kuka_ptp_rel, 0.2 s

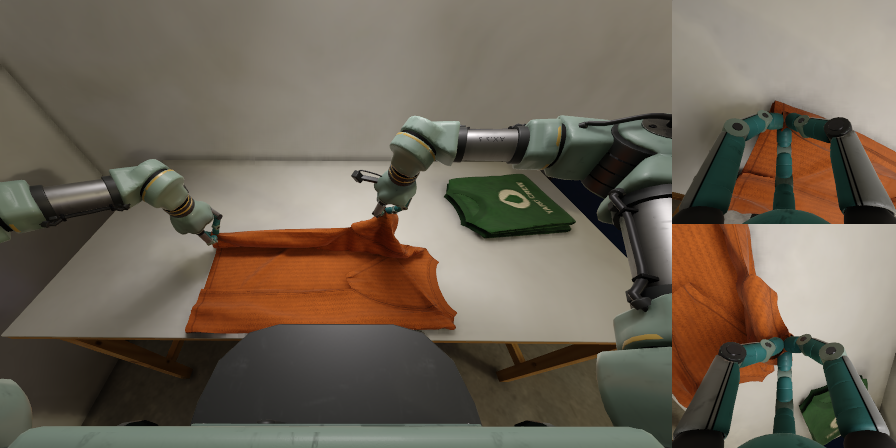R joints 99 34 -103 107 -125 86 -88, 544 -127 958, 28 6 -96, 72 -67 17, 2, tips 0 -9 144, 8 4 144, -8 6 144. L joints 95 60 -111 103 -123 75 -3, 523 359 875, 23 0 -97, 84 -50 20, 2, tips 0 10 143, 7 -3 143, -7 -4 143. Torso joints 358. Base. Head 0 48. Camera 105 1 1391, 67 0 -75, 0 -100 0

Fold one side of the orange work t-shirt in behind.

R: PTP_REL {A1 -0.34, A2 0.70, A3 -0.35, A4 3.31, A5 -2.14, A6 0.49, A7 3.76}
R: GRIP(11.8)
L: PTP_REL {A1 -0.41, A2 0.67, A3 0.00, A4 1.28, A5 -1.30, A6 -0.65, A7 1.45}
L: GRIP(9.4)
